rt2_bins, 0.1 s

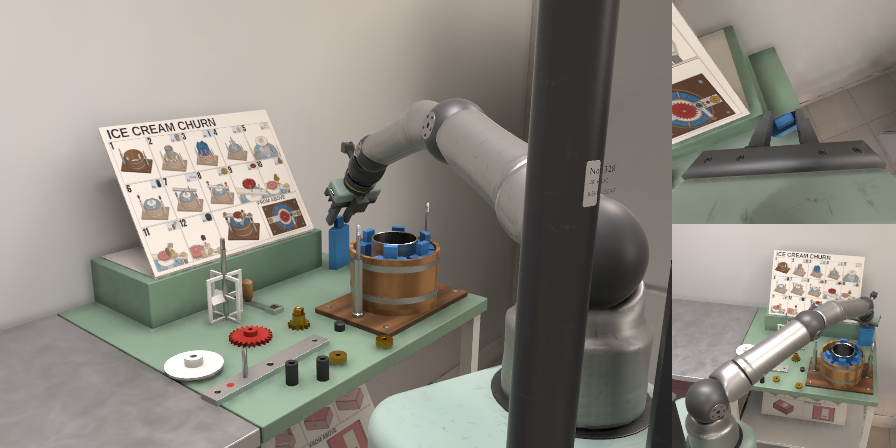R 889 -156 117, 64 5 -77, 7 -100 0, 32. Base. Camera -409 505 512, 86 -43 -27, -45 -89 -1

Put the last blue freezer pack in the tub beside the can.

0 128 128 128 128 128 128 224 128 128 128
